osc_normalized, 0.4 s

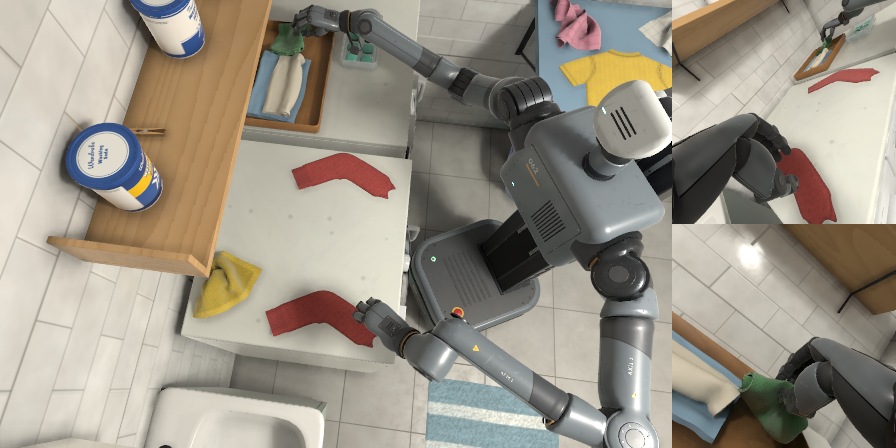R 440 -808 937, 63 -34 -70, 62 -33 71, 2, tips 13 42 121, 25 59 124, 6 63 126, -13 54 121. L 551 100 995, 10 -16 -98, -45 87 -19, 29, tips 17 -24 124, 26 -70 124, 6 -70 124, -15 -70 121. Base. Camera 692 213 2095, -11 -31 -94, -94 34 0

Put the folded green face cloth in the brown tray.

[-0.066, 0.048, -0.066, 0.074, 0.138, 0.001, 1.00, 0.000, 0.000, 0.000, 0.000, 0.000, 0.000, 0.000, 0.000, 0.000, 0.000, 0.000, 0.000, 0.000, 0.000, 0.000, 0.000, 0.000, 0.000, 0.38, 0.000, 0.000, 0.000, 0.000, 0.000, 0.000, 0.000, 0.000, 0.000, 0.000, 0.000, 0.000, 0.000, 0.000, 0.000]
